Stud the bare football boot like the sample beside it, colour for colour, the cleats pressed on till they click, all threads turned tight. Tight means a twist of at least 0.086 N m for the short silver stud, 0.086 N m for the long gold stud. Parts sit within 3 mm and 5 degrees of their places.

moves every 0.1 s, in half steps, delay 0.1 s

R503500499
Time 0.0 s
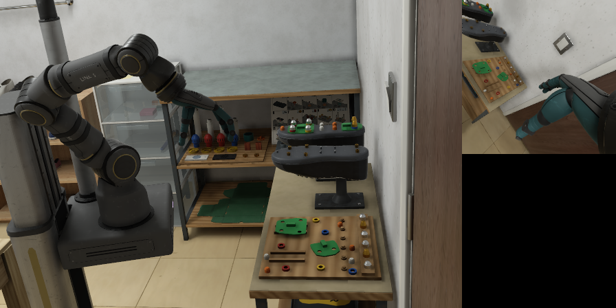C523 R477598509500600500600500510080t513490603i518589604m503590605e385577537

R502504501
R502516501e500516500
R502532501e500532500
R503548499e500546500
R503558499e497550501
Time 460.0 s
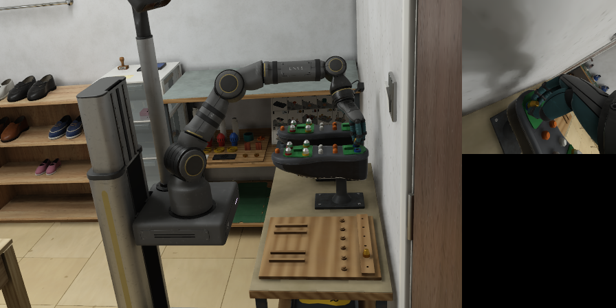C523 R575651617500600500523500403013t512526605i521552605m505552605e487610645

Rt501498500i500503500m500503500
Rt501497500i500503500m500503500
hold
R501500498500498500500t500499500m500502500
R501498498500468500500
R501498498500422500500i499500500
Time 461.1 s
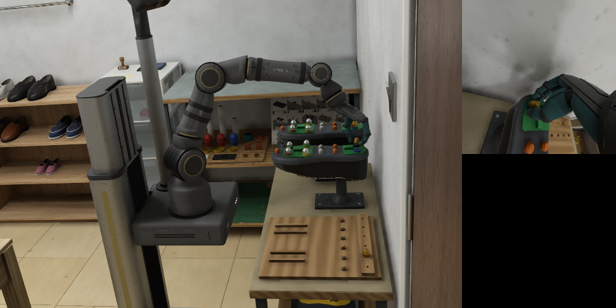C523 R575651617499600500590501457020t513523605i520555605m505556605e472597632

R502496497501380498500
R502498497503378499500
R503498499503372499500
R503498499503368499500t500505500i500496500m500495500
R503498499506366499500t500506500i500495500
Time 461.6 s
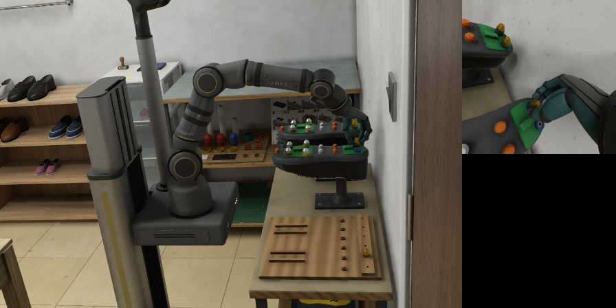C523 R575651617499600498588502548020t513523605i520555605m505556605e480600621

R501500496504382501500i500495500m500494500
R501500496504424501500t500501500i500495500m500494500
R499502497502484501500i500498500m500494500e518516498
R498502499502550501500t500506498m500499499
R498500499502600501500t500511497i499496498m500498498
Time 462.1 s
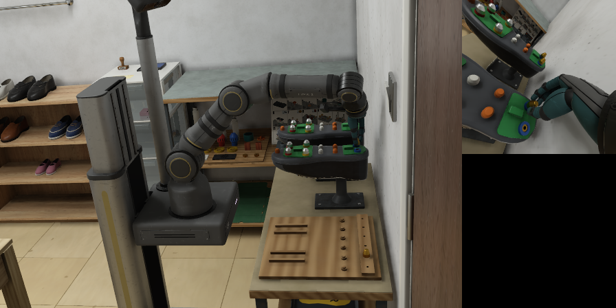C523 R575651617500600499547501588012t513525605i520551606m506549606e489608616

R497500498502626501500t501512496
R497500501500632500500t502511497i499495498m499496498
R498500499500628500500
R500500500501624498500t503509498m499494498
R500500500499622497500
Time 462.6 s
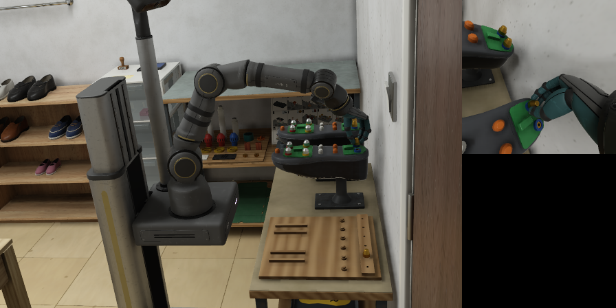C523 R575651617499600500599501515010t511528604i520551605m505551606e472597627

R502500501498624499500
R502500501498628499500e526522570
R503500499498632499500
R503500499497634498500
R503500499496630499500t503507498m500497498
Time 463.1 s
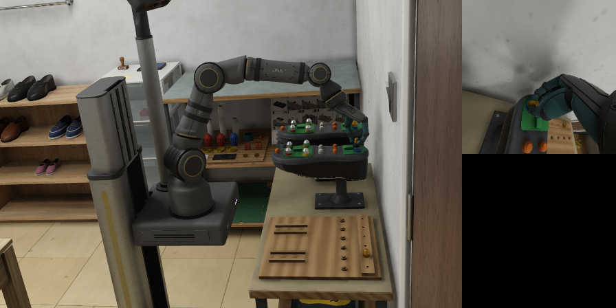C523 R575651617499600501568501427010t512528605i520551605m505549606e479602641

R502500501497594501500t501503499i500499499m500499499
R502502501498544499500t500500499i500502500m500501500
R500502500500476500500t500499500i500503501m500502501
R501502498500420500500t500498500i500504501m500503501
R498502499500384500500t501498500i500504500m500503500
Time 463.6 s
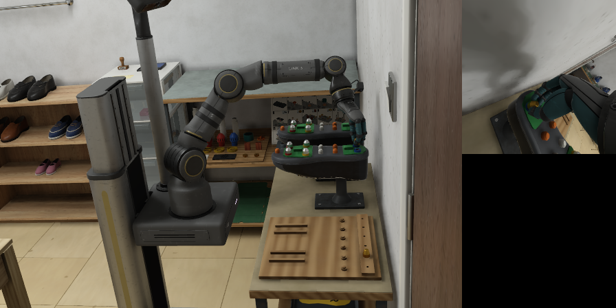C523 R575651617500600500536500407012t511526604i520552605m505551606e483605643

R498502499500370500500t500496500i500504500m500504500
R498500499500370500500i500502500
R501496498501374498500t500498500
R501496498501378498500m500501500
R502496497501380498500
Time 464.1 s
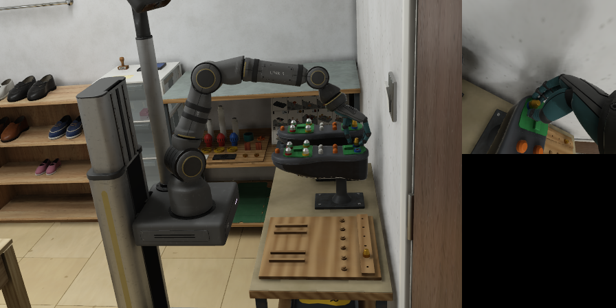C523 R574651617499600500598501478020t512523604i520556606m505555606e471597629

R502496497501376498500t501501500
R504496498503372499500m501500500
R504498498506368499500t501505500i500494499m501494499
R504498498504366501500
R501500496504390501500t500504500i500494500m500494500
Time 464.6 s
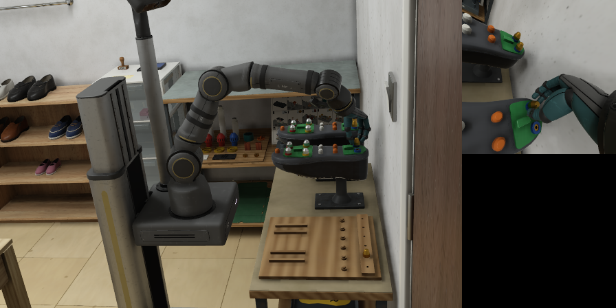C523 R575651617500600498573501568016t513525604i520553605m505553605e485604618

R498500496504434501500t500499500i500496500m500495500
R498500499503498499500t500501500i500501500m500499500
R498502499502562501500t500505499i499499499m500499499e450456532
R498500499501606503500t501509498i499498499m500498499
R497500498502628501500i499497499m500498498
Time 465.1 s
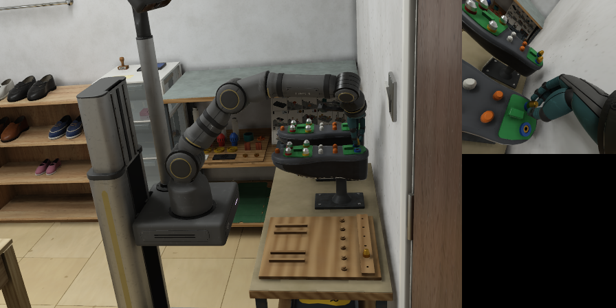C523 R575651617500600499562500579012t512525605i520551605m506550605e484604619

R498500499500632500500t502509497i499496499m500496498
R498502499500628500500t502507498
R500502500500624500500t502505499
R500502500500622500500
R500502500498624499500t502506498m499495498
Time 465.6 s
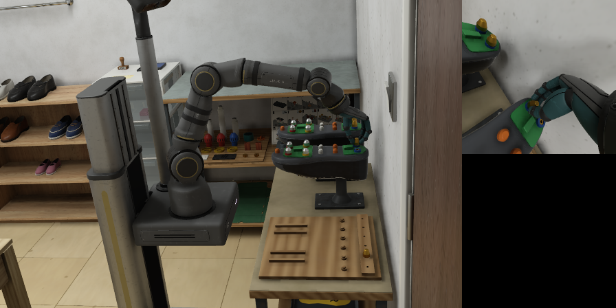C523 R575651617499600500600501492010t512528604i520551605m506551605e472597629

R500500500498628499500
R503500499498632499500
R503500499498636499500e579562580
R500500500496626499500t501504499i500497499m500496499
R501500503496586499500t500502500i500499500m501500500
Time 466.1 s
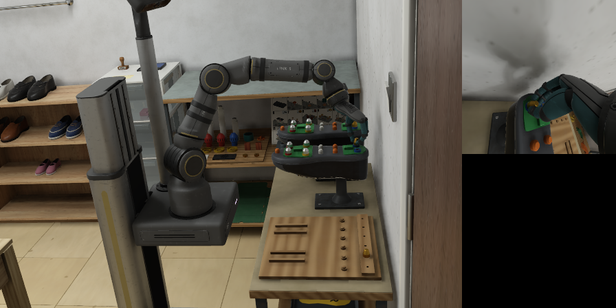C523 R575651617500600502557502418010t513527604i520550605m505549605e479603641

R500502500497530501500t500501500i500502500m500502500
R500500500500462500500t500499500i500503500m500503500
R501500498500410500500t501498500i500503500m500503500
R500502500502380501500t501498500i500503500m500503500
R498502499500370500500
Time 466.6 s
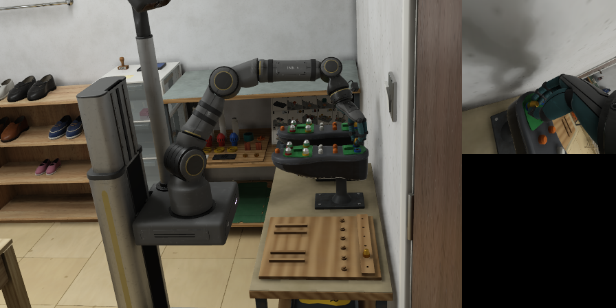C523 R575651617500600500556500417014t513525604i520553605m505552605e478601641

R498500499500372500500
R499498497501376498500i500501500m500502500
R502496497501378498500i500501500
R502496497501378498500
R502496497501374498500
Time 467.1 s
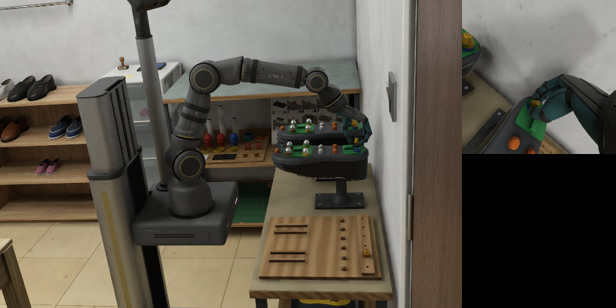C523 R574651617499600499600501500018t513525604i520555605m505555605e472597626

R504498498503370499500m500499500
R504498498504368501500t500504500i500496500m500496500
R503500499504368501500
R499500497504398501500i500496500m500495500
R498502496504442501500t500499500i500495500m500495500
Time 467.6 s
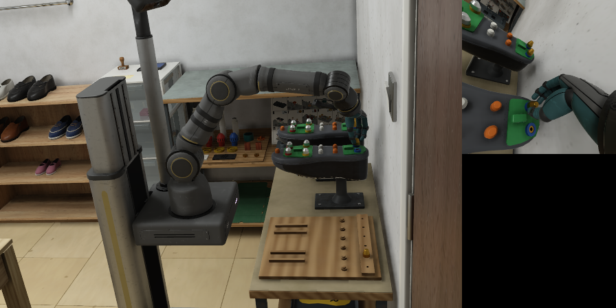C523 R575651617500600499555501584013t513526605i520552605m505552605e490608616

Rm500495500
Rt500501500i499500500m500500499
Rt500507498i499499499m500499499
Rt500509498m500499499
R501500498500534500500i500497499m500497499
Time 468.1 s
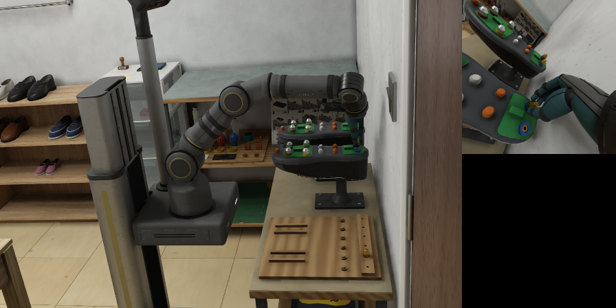C523 R575651617500600500541500591011t513527604i520551605m505550605e492610614

R501502498500578500500t500506499
R500502500500614500500
R498502499499630502500
R498502499500630500500t501506498
R498502499500626500500
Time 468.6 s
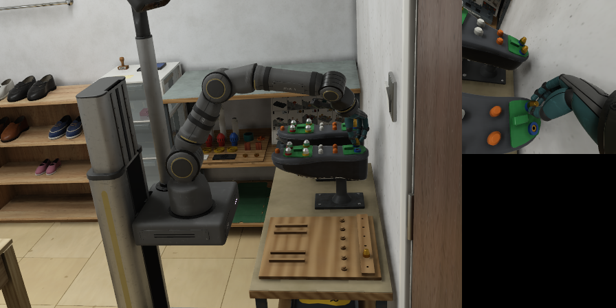C523 R575651617499600500590501544010t512528604i520550605m506551605e476598623

R500502500498622499500e464488551
R500502500498622499500
R502502501498624499500
R503502499498628499500
R501500498498632499500
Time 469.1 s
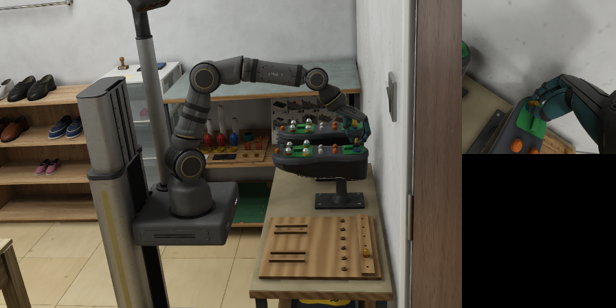C523 R575651617499600501588501452010t512528604i520550605m506551605e474598635

R501500498497636501500t503505499i499497499m499495498
R501500498497618501500t502503499i499498499m500497499
R502502501497576501500t501501500i500501500m500501500
R500502500497520501500t501500500m500502500
R500502500499462502500t500499500i501503501m500503501
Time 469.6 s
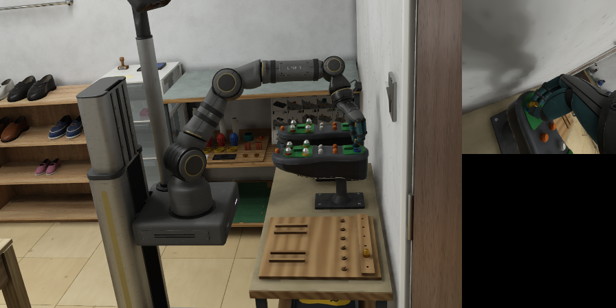C523 R575651617500600500525500403010t511527604i520550605m505550605e487609645

R500502500499422502500t500498500i500503501m500503501
R498502499500402500500t500497500i500503500m500504500
R498500499500396500500t500497500i500503500m500504500
R499498497500396500500
R501498498500396500500t500499500m500501500
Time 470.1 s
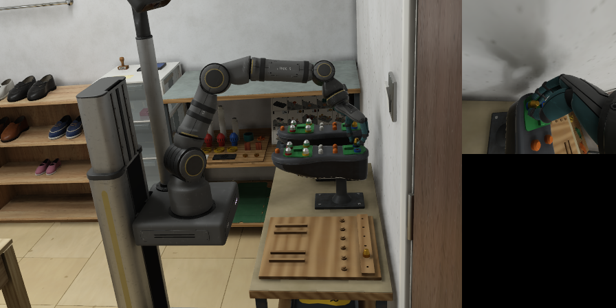C523 R575651617499600500577500436018t511524604i520554605m505555605e474598635

R501498498501396498500t501500500i500502500m500501500
R501498498501404498500t501499500
R501502496501422498500
R502504497501446498500
R501506498500470500500
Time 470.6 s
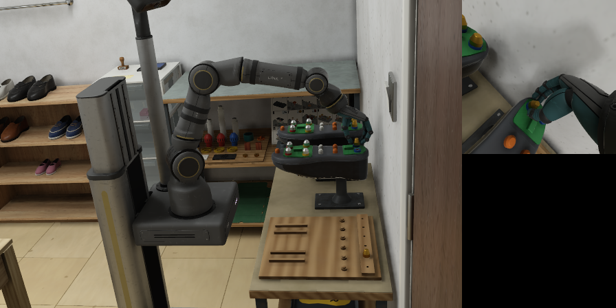C523 R575651617500600500600500502021t512523604i520556605m505556605e472597626

hold
hold
hold
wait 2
Rt500504500i500495500m500495500
R498500499502502501500
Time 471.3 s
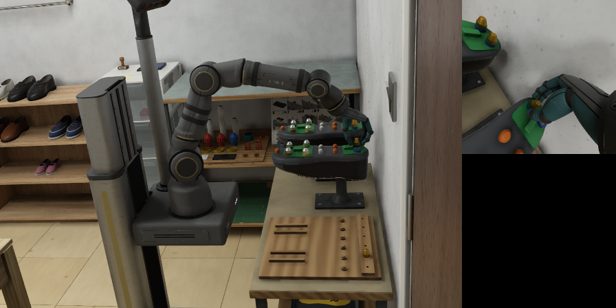C523 R575652617500600500599500510020t512523604i520556605m505556605e472597626

Ri500494500m500495500
Rt500504500i500494500m500495500
R501500498500502500500t500501501i499499500m500499500
R501500498500506500500t501506498i499496498m500496498
R500500500500522500500t502515495i498493497m499493496
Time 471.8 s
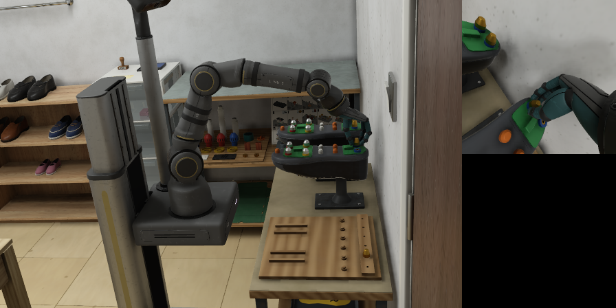C523 R575652617500600500600500508013t512526605i520551606m505552606e472597626

R500500500500540500500t503521492i498489496m499490495
R500500500500554500500
R501498498498562499500i498489496m500490495
R501498498498564499500e503504535
R499498497498564499500
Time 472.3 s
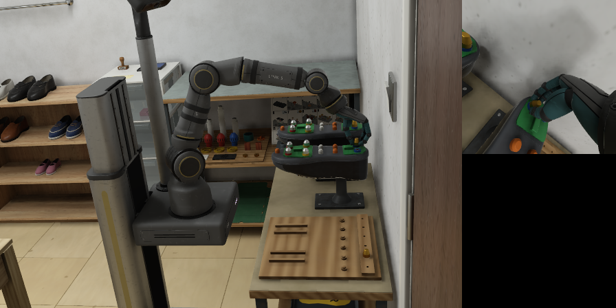C523 R575652617500600500595500470009t509528604i521549605m505551605e471597631

R499500497500564500500
R499500497500566500500t508519493i497491497
R499500497500566500500
R499500497500566500500
R499500497500564500500t510519492m499488495
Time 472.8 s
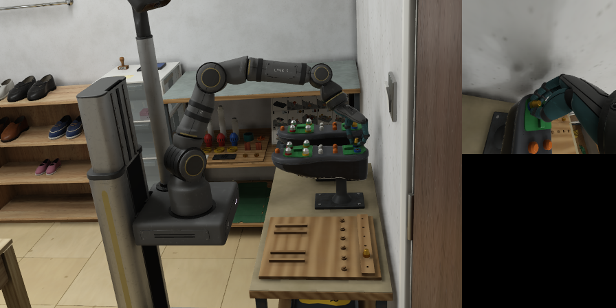C523 R575652617500600500569500428009t508528604i520548605m506552605e476600639

R499500497500564500500
R499500497500564500500
R498500499500562500500t511520492m499489495
R500500500500542500500
R500500500
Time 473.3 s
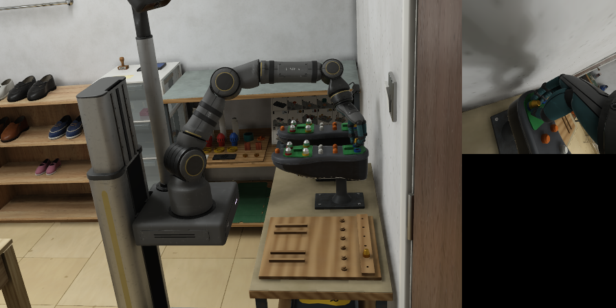C523 R575652617500600499530499405008t507529603i520549605m505550605e486608645

Rt513520493i498489496
hold
Rt514520492i497489495
hold
Rt515519493m500491496
Rt507509497i499494498m500495498
R502498501502498501500t499500500i501500500m500501500
R502498501502490501500t500499500i501500500
